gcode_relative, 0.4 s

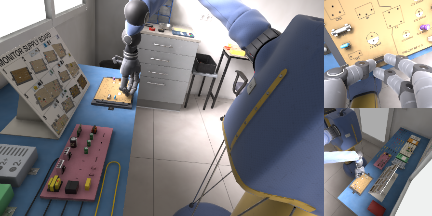R 597 -273 49, -2 -11 -99, -28 -95 11, 3, tips 0 -15 176, 15 21 178, -15 1 174. Camera 427 577 531, 0 -84 -53, -98 -11 17

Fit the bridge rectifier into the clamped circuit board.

G91 G1 X0.2 Y-1.0 Z-0.3 A0.0 B0.3 C0.0 S8.7
M100 (thumb) 0.0 -11.2 3.1
M100 (index) 0.0 18.5 5.5
M100 (middle) 0.0 3.1 0.6
